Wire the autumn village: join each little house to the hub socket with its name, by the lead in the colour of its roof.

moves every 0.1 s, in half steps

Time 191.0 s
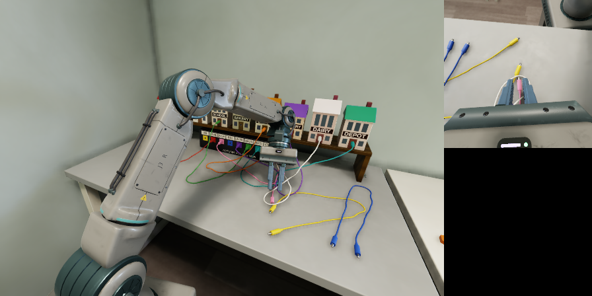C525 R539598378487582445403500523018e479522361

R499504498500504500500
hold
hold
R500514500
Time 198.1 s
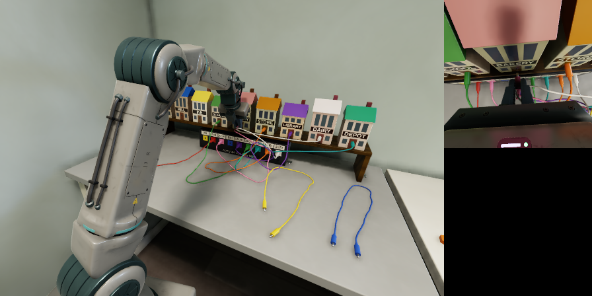C525 R516572454524583551590501456010e469509344

R504500517502500499500
R507500517
R509500520502500499500
R513502525503500498500
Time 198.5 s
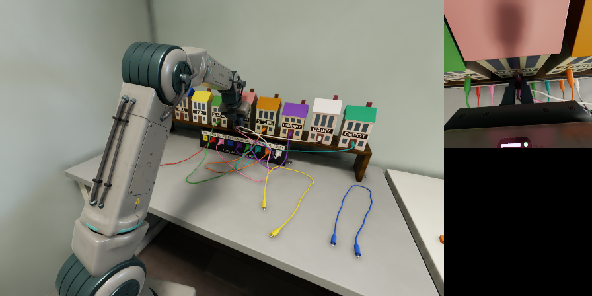C525 R517572457524583551590500456010e470511347

R509502520
hold
hold
R505502507502500499500
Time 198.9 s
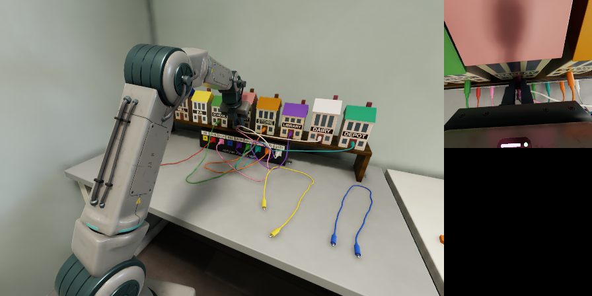C525 R517572458525583551590500456010e471511348

R500502500
R499502498500500500500
hold
hold
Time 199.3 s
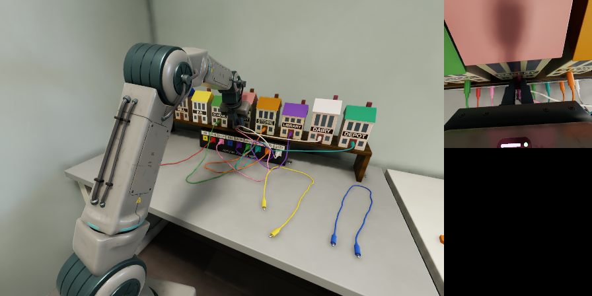C525 R517572458525583551590500456010e470511347

R499502498500500500514
hold
hold
hold
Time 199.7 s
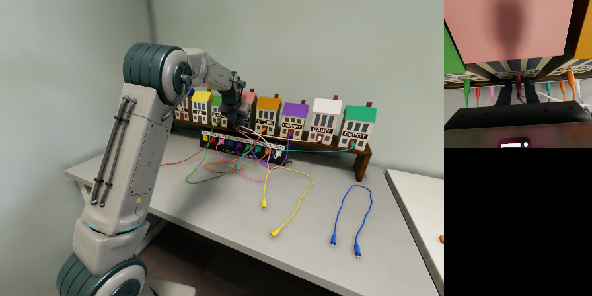C525 R517572457525583551590500456024e470511347

R500496497
R498488490500504500500
R498478480500510500500
R499470467500520500500
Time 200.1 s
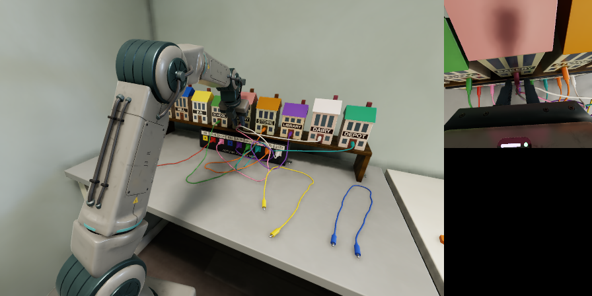C525 R517569454527583549587500451024e468509345

R502470457500530500500
R503474452502534499500
R506478449502536499500
R512484448500538500500
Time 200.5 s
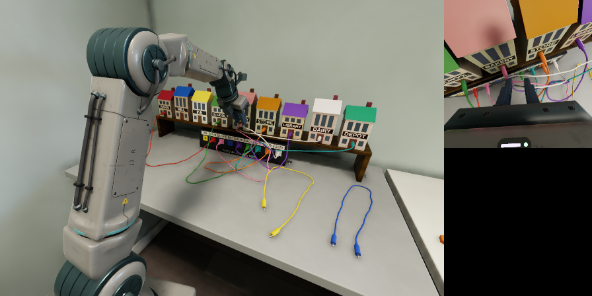C525 R518563444540582541572500431024e461505339

R514488446500538500500
R515490448500538500500
R517492447500538500500
R518496449499538498500
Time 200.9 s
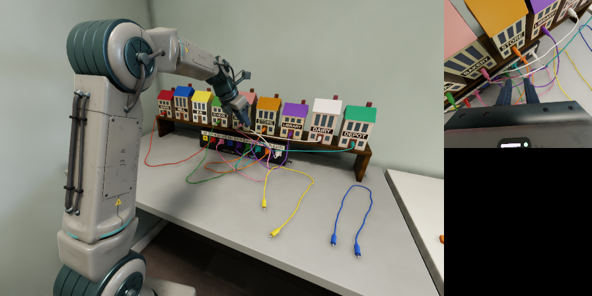C525 R522562432550582529549501413024e458504335

R518498446500538497500
R518498446502538499500
R522500448500538500500
R522504451499538498500
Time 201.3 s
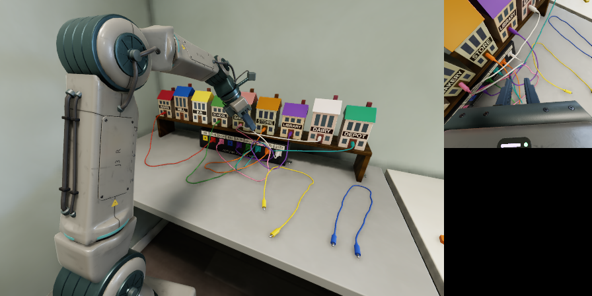C525 R526562421556581514523501403024e456503333

R521506449499538498500
R522506448500538500500
R523506450500538500500
R522508451499538498500
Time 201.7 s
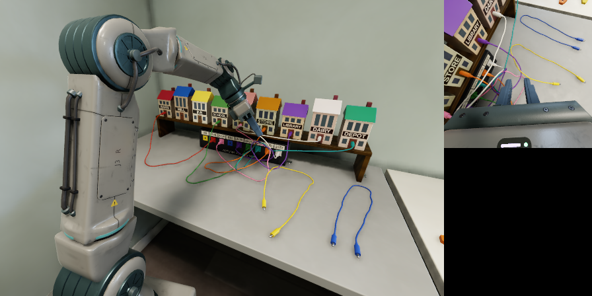C525 R531563410558581497494501400024e456503334

R523510450499538498500
R523512450499538498500
R525512451499538498500
R525512451499538498500
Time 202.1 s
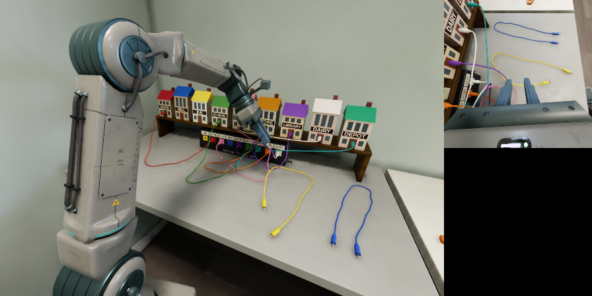C525 R536565399556580480466500406024e458504336

R525512451500538500500
R525514451500538500500
R526516453499536498500
R526516453499536498500
